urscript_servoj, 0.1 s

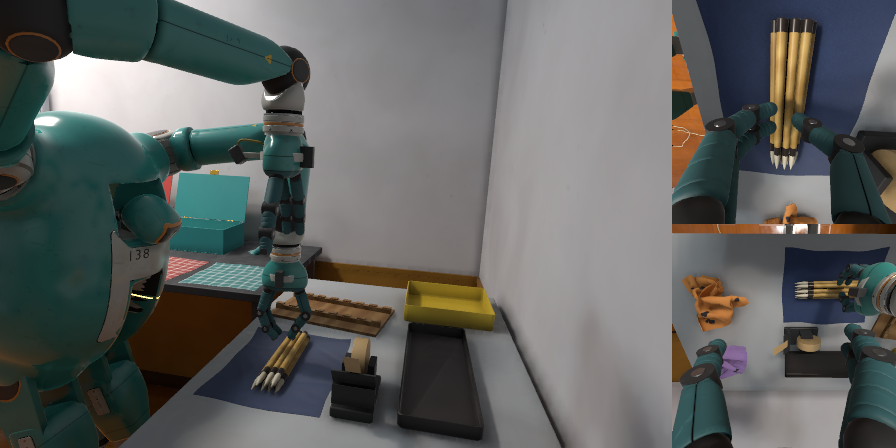R joints 121 63 -95 98 116 -85 -34, 463 -164 292, 0 0 -100, 0 100 0, 126, tips 0 -75 146, 12 74 147, -12 74 147. L joints 108 31 -106 95 -80 59 79, 426 3 61, 1 -1 -100, 100 -3 1, 15, tips 0 17 146, 12 -15 147, -12 -16 146. Torso joints 476. Base. Camera 640 -789 420, -15 98 -17, 99 15 5
servoj([2.1172, 1.0936, -1.6515, 1.7042, 2.0252, -1.4775, -0.5923]) # right
rq_move(0) # right
set_thumb([0.000, -0.075, 0.146]) # right
set_index([0.012, 0.074, 0.147]) # right
set_middle([-0.012, 0.074, 0.147]) # right
servoj([1.8927, 0.5431, -1.8442, 1.6566, -1.3924, 1.0261, 1.3801]) # left
rq_move(224) # left
set_thumb([0.000, 0.017, 0.146]) # left
set_index([0.012, -0.015, 0.147]) # left
set_middle([-0.012, -0.016, 0.146]) # left
set_torso([0.476])
set_base([0.000, 0.000, 0.0000])

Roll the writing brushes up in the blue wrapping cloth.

servoj([1.9040, 0.5579, -1.8380, 1.6739, -1.3847, 1.0349, 1.3815]) # left
